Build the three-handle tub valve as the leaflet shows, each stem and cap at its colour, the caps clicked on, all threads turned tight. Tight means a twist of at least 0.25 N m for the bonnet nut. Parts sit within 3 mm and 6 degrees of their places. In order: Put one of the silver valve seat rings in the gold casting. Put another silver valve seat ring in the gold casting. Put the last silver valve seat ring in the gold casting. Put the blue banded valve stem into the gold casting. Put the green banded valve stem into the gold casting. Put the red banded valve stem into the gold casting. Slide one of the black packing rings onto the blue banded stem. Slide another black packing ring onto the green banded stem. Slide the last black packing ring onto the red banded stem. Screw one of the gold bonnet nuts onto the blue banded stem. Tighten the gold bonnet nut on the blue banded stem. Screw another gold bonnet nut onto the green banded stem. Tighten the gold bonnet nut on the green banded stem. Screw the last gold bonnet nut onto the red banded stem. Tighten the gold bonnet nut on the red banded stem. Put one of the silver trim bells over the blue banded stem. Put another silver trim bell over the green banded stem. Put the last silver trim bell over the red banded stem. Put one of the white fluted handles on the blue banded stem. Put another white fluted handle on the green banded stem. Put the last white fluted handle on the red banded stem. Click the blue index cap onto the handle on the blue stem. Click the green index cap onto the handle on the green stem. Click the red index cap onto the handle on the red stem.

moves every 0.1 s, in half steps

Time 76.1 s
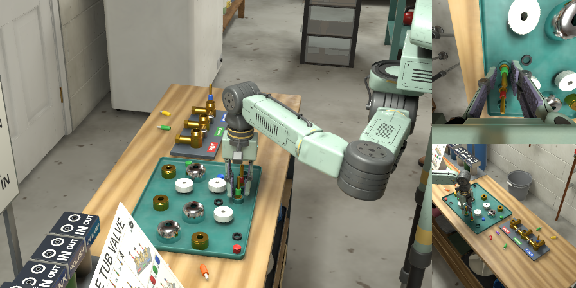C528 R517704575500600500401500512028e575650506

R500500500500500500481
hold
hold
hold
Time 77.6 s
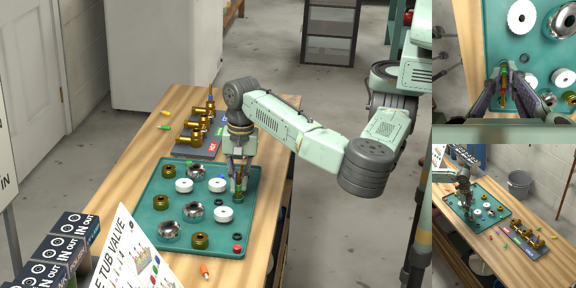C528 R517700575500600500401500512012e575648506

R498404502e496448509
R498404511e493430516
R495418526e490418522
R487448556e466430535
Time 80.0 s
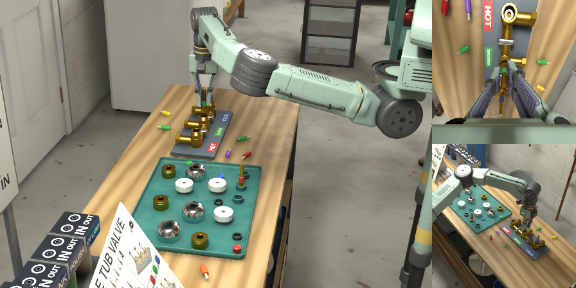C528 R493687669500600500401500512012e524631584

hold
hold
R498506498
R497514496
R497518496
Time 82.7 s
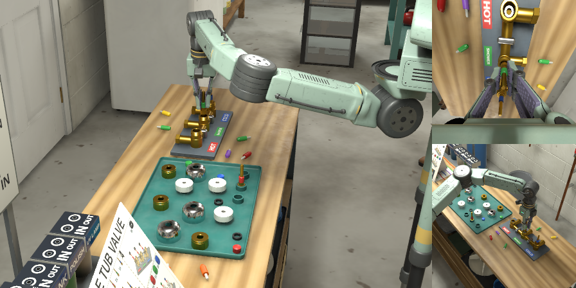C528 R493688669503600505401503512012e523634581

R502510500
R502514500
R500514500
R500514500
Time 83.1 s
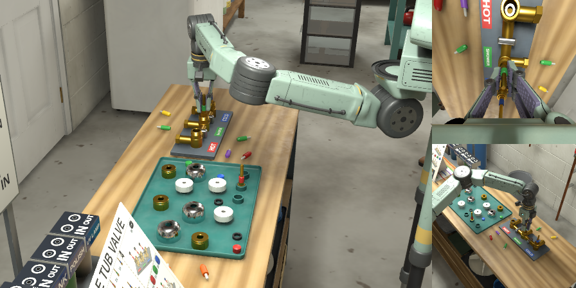C528 R493691669503600505401503512012e523635581

R500514500
hold
R500502498
hold
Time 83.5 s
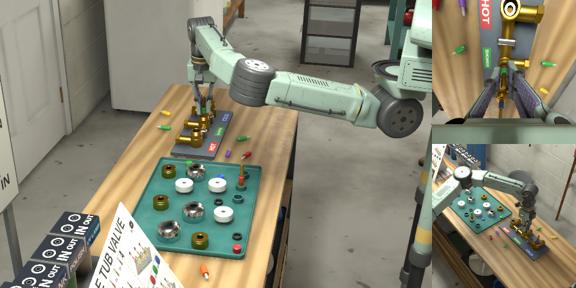C528 R493693669503600505401503512012e523636581

R500500500
R500500500500500500513
hold
R500500500
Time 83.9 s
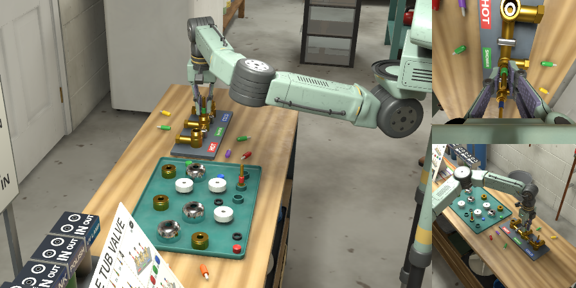C528 R493693669503600505401503512019e523636581

hold
hold
hold
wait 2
R500478500
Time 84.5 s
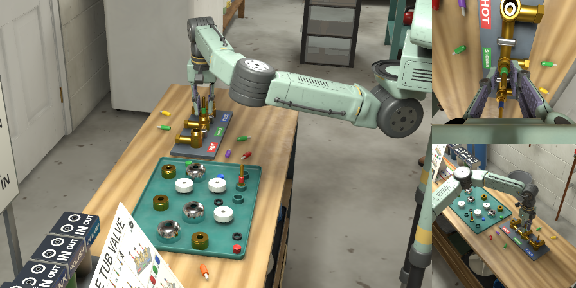C528 R493692669503600505401503512025e523636581

R500454500500500500503e506474507
R500428500500500500503e510462508
R502416498500500500503e512458508
R508426480
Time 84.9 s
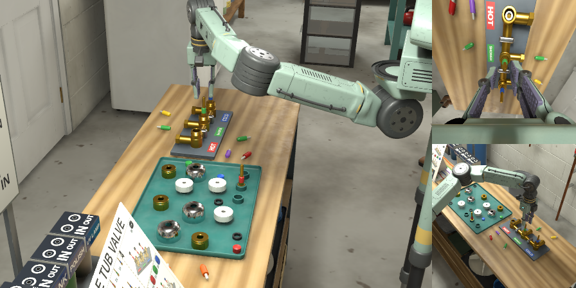C528 R493677668503600505401503512028e524629582

R516448456498500500500
R522474428
R528492409498500500500e523486410
R532502398498500500500e529490400
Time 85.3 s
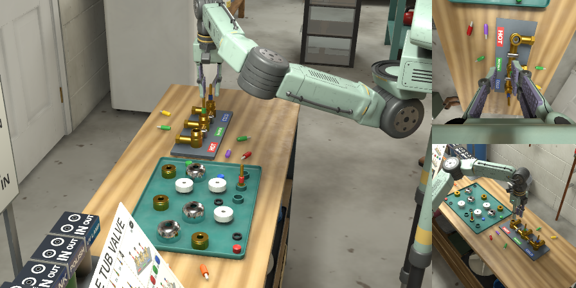C528 R498672655502600505401502512028e528625569

R534502395496500501500e535494401
R535504393e539502400
R535506393e544504403
R534510395498500498500e548508407
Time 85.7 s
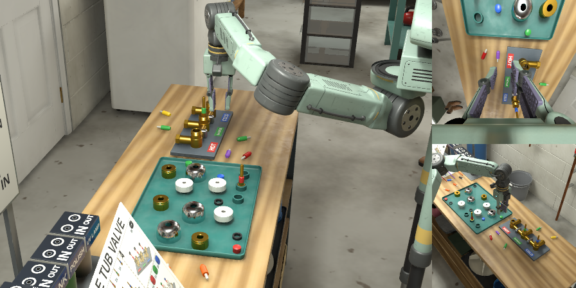C528 R505673633501600503401501512028e536625548

R533516393496500501500e555512409
R533522393e560518412
R534526395496500499500e564522414
R535528399e568522421
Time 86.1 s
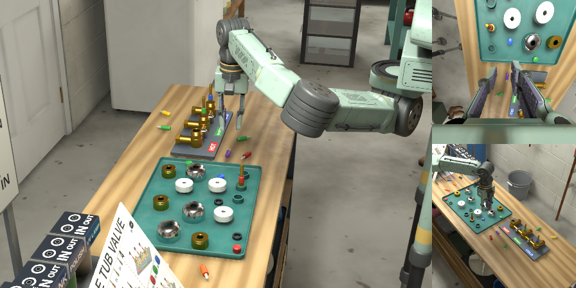C528 R513678609500600501401500512028e549628529

R533530401498500500500
R528534409498500500500
R525540420
R516540450498500498500
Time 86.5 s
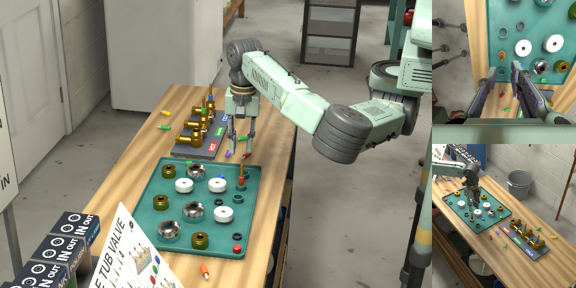C528 R518684592500600501401500512028e563635515

R507538476e519516484
R503522495
hold
R500500500
hold
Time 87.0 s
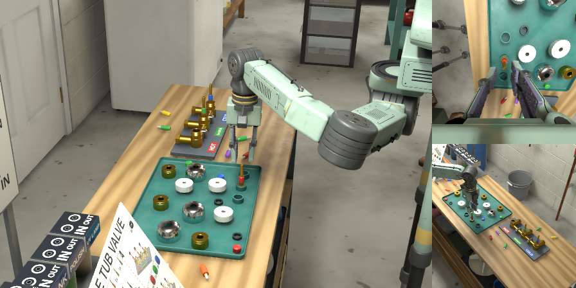C528 R519689589500600500401500512028e566637513

hold
hold
R500520500
R500542498
R500560500
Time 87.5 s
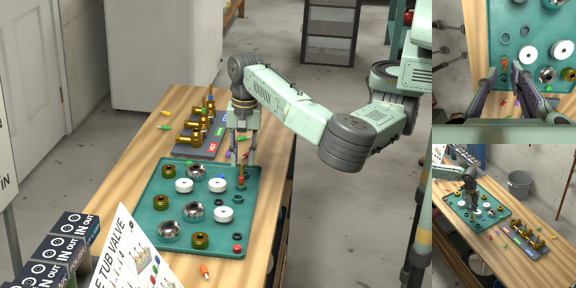C528 R519693589500600500401500512028e565640512

R500560500e497528496
R500550500e499520496
R500534500e500514498
R500518500e502506498
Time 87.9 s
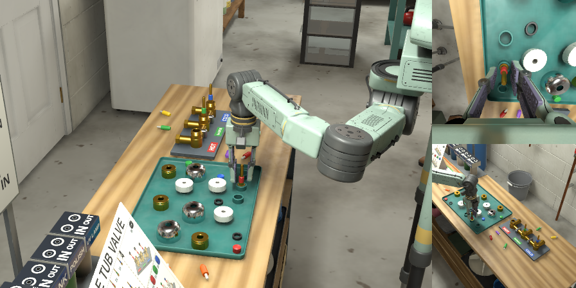C528 R519703589500600500401500512028e565645511

hold
R500500500
R500500500500500500481
hold
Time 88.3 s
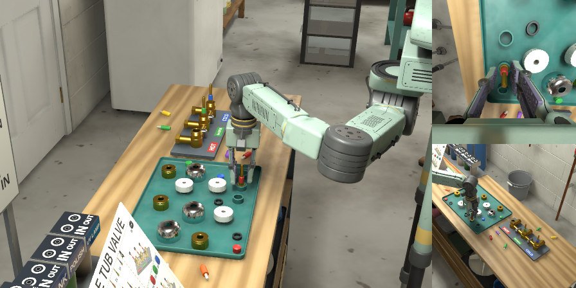C528 R519704589500600500401500512028e565645511

hold
hold
hold
hold
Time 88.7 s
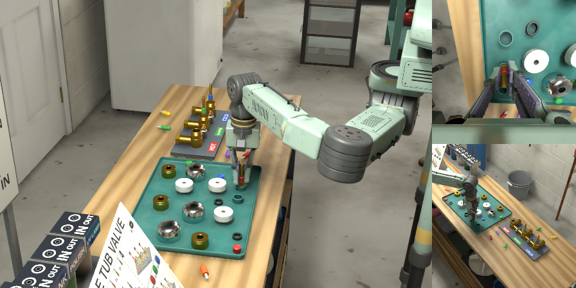C528 R519704589500600500401500512013e565645511

hold
R500500500500500500495
R500500500500500500504
hold
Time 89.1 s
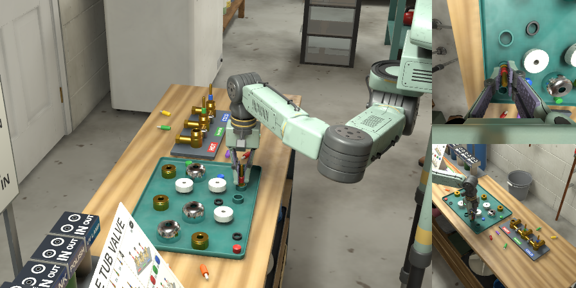C528 R519704589500600500401500512012e565645511

hold
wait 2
R500476500
R498452502
R494430509
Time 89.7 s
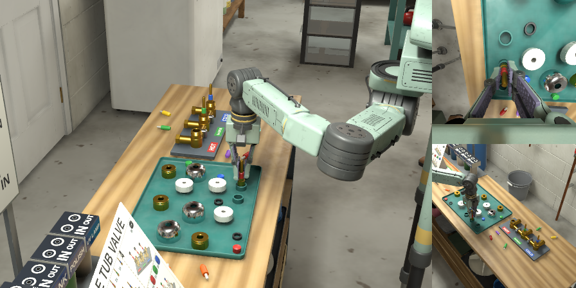C528 R519699589500600500401500512012e565643512

R486424523e478458523
R472438553e450460543
R457460580e425466564
R446474597e414474579
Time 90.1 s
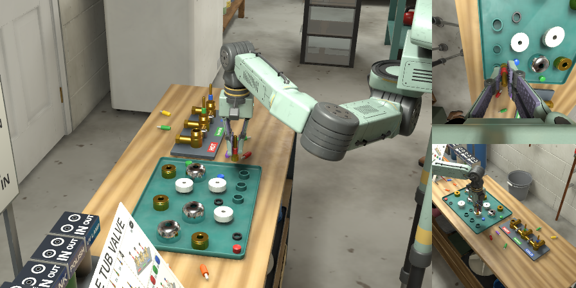C528 R513687600501600500401501512012e555635521

R444480597e421480583
R443482599e426484588
R443488599e434488589
R441494602e437492594
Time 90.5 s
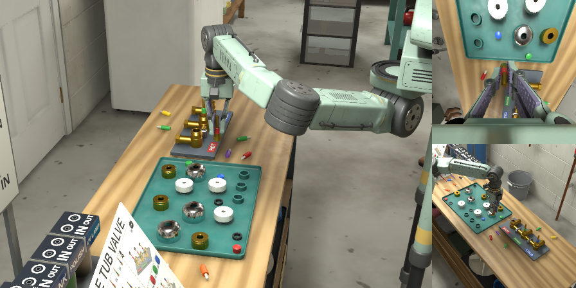C528 R501683620501600500401501512012e539631539

R445500599e446498595
R448502594e454502593
R452506585e462506585
R466514556
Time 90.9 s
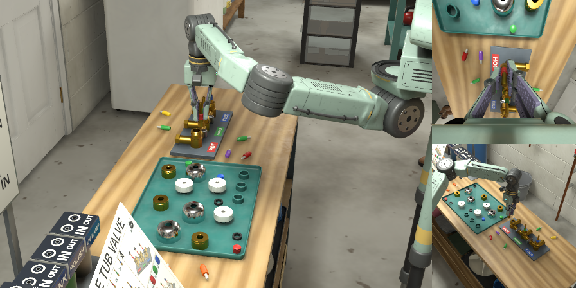C528 R492683638501600499401501512012e529631559

R481522528
R492518510
hold
hold
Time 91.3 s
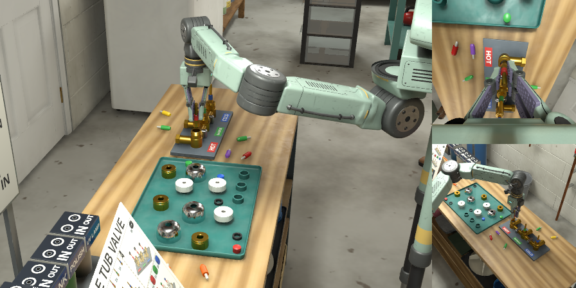C528 R488686644500600500401500512012e527633563

hold
hold
R498510500498500500500
R498518500496500501500
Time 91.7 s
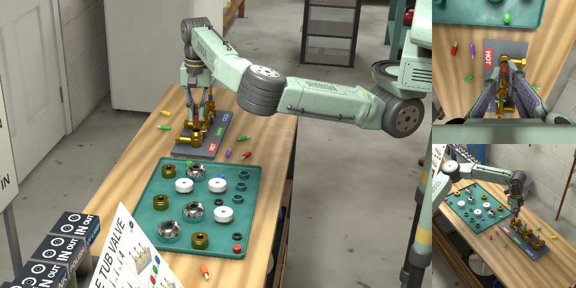C528 R488687644500600499401500512012e527633563

R498522500496500501500
R500520500
R502516500
R500516500
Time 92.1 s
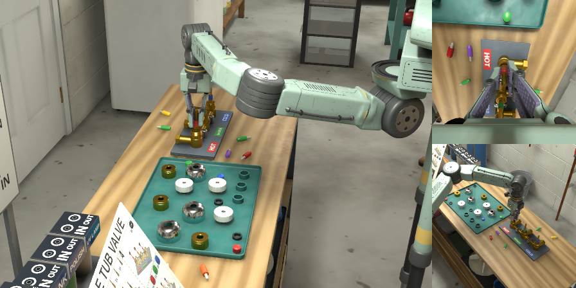C528 R488692644500600498401500512012e526635564

hold
hold
hold
R500500498500500500513
hold
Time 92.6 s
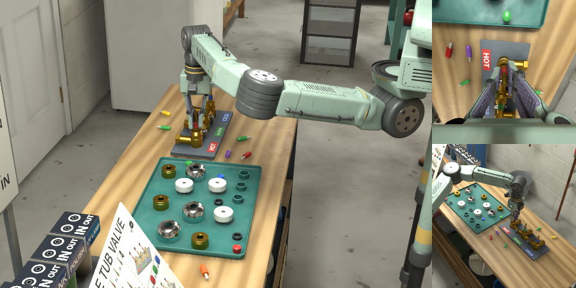C528 R488692644500600498401500512013e526636564

hold
hold
hold
hold
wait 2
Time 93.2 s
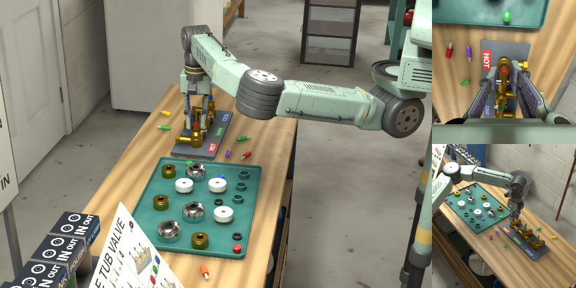C528 R488692644500600498401500512025e526636563

R500478500500500500511e504482501
R500452500e507470505
R500424500500498500500e509462506
R503414495500494500500e511460506
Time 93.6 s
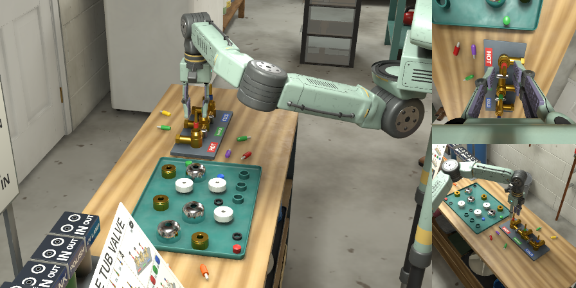C528 R488681644500600498401500511036e527631564

R507424474500486500500e517462484
R514454446500476500500e524474456
R517480415500468500500e534484426
R522498398502464500500e544492407
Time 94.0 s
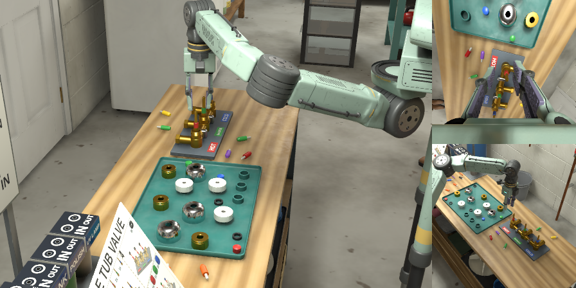C528 R491672631499600498400499492036e532625556

R524510389502464500500e552500402
R525520391500464498500e555506407
R524532389500462498500e557512411
R524538395502462498500e561514416
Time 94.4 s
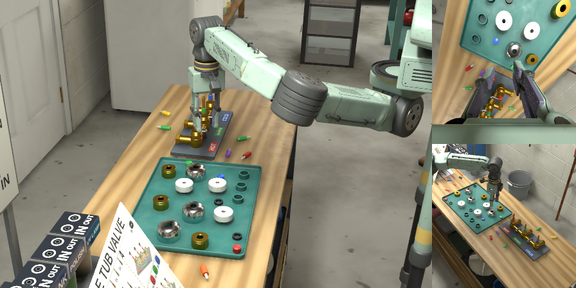C528 R496677608500600499406499466036e544626536

R522544398502464500500e564514424
R522548396500464500500
R522548398500464498500
R522548398500462498500
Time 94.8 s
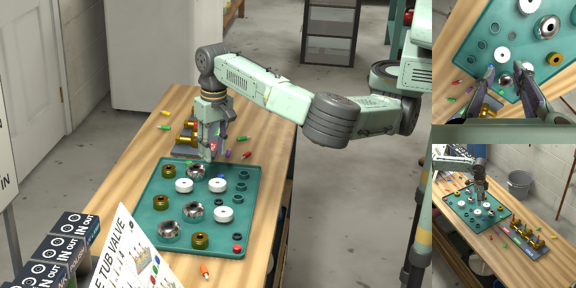C528 R500686589500600500417500445036e558630520

R520548408500468500500e565520450
R520552416500474500500e563518457
R512548449500486500500
R506540478
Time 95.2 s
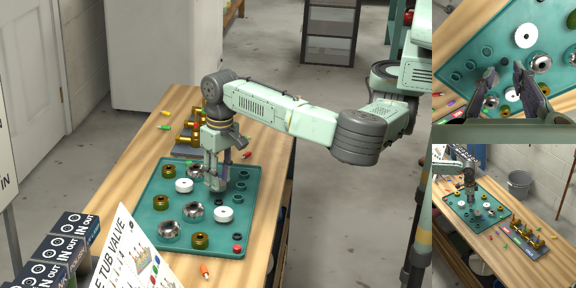C528 R504697572500600501428500430036e570635511

R499524494
R500508498
hold
hold
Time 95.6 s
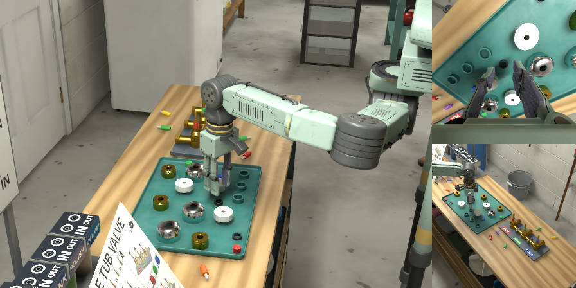C528 R504699572500600500428500430036e570637510

hold
R500514502
R503530504
R502540502
R502540500
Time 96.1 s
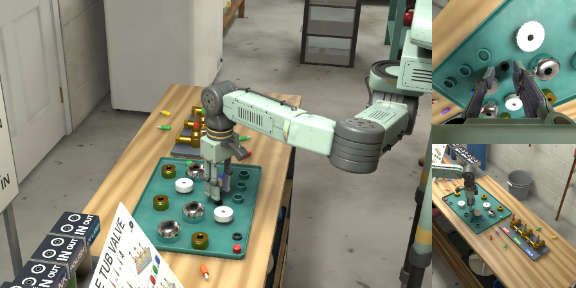C528 R504703572500600500428500431036e570639510

R500532500e496510501
R500524502
R500512500
R500506500
